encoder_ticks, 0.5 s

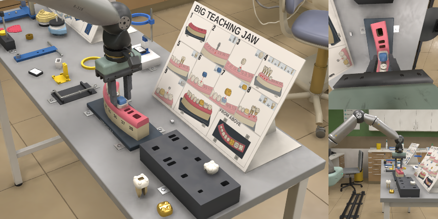R joints -10 41 -4 84 3 56 -88, 629 81 95, 0 0 -100, -100 -5 0, 32. Torso joints 535. Camera 112 -910 809, 46 69 -56, 83 -55 0
1929,2510,2002,3000,2086,2682,1050,32,535

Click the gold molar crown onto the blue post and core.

1938,2433,1979,3048,2095,2712,1028,45,534
